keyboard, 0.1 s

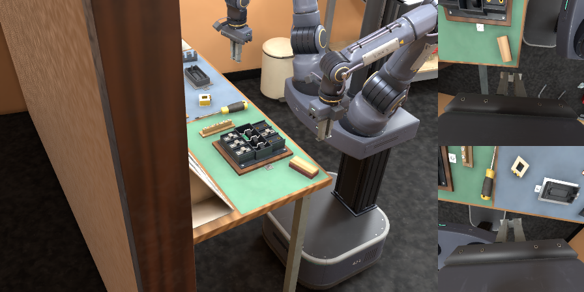R 58 887 1569, 0 100 0, -70 0 72, 11. L 306 889 1116, 0 100 -1, 88 0 48, 11. Base. Camera 1915, 0 64 77, 100 0 0

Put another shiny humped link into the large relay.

R> a1 f1 q3 x11 L> a10 f5 w10 x11
